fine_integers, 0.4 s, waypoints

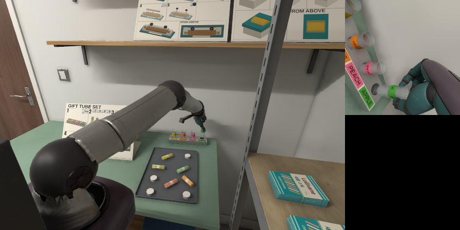R 829 -230 103, 20 -46 -87, 91 41 -1, 12, tips 15 27 125, 15 64 126, 7 43 67, -10 41 60, -22 41 54. Base. Camera -158 -270 612, 89 21 -40, 23 -97 1
82890,-22969,10321,14480,22528,-3989,1151,1482,2735,12485,1510,6435,12586,689,4337,6656,-982,4132,5961,-2168,4050,5384,0,0,0

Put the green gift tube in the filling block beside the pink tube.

82921,-22782,9954,14456,22530,-3901,0,1558,3467,12277,1603,5713,12392,680,4336,6644,-987,4144,5951,-2142,4053,5374,-10,-10,2
